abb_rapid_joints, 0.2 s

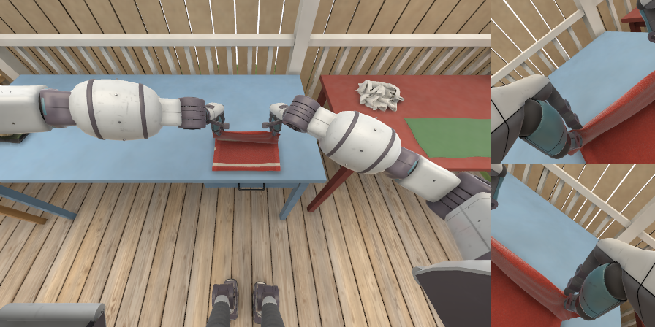R joints 54 44 -59 116 23 -73 56, 663 -119 925, 10 2 -100, 99 11 10, 0, tips 22 46 154, 30 64 155, 5 59 154. L joints 94 47 -107 115 28 -58 83, 667 112 922, 10 -2 -99, -98 16 -10, 0, tips 22 -45 153, 30 -64 155, 3 -60 154. Torso joints 541. Base. Head 0 58. Camera 134 0 1504, 53 0 -85, 0 -100 0
T_ROB_R: MoveAbsJ [54.5,44.1,-58.8,115.9,23.0,-72.6,56.3], vmax, fine, tool0;
T_ROB_R: g_MoveTo 0.0;
T_ROB_R: Set_thumb [21.9,46.3,153.7];
T_ROB_R: Set_index [29.7,64.0,155.3];
T_ROB_R: Set_middle [5.0,58.6,153.7];
T_ROB_L: MoveAbsJ [93.7,47.0,-107.5,114.9,27.6,-57.5,83.2], vmax, fine, tool0;
T_ROB_L: g_MoveTo 0.0;
T_ROB_L: Set_thumb [21.9,-45.0,153.4];
T_ROB_L: Set_index [30.3,-64.3,155.1];
T_ROB_L: Set_middle [3.5,-59.6,154.3];
Set_torso [540.8];
Set_base [0.0,0.0,0.0];
Set_head [0.1,58.0];

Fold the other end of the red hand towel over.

T_ROB_R: MoveAbsJ [54.5,44.1,-58.8,115.9,23.1,-72.6,56.3], vmax, fine, tool0;
T_ROB_R: Set_thumb [26.1,84.0,136.8];
T_ROB_R: Set_index [28.0,37.2,142.3];
T_ROB_R: Set_middle [6.9,49.2,148.5];
T_ROB_L: MoveAbsJ [93.7,47.0,-107.5,114.9,27.7,-57.5,83.2], vmax, fine, tool0;
T_ROB_L: Set_thumb [25.7,-82.3,136.6];
T_ROB_L: Set_index [28.2,-39.3,143.0];
T_ROB_L: Set_middle [6.7,-48.2,147.9];
Set_base [-0.1,0.0,0.0];
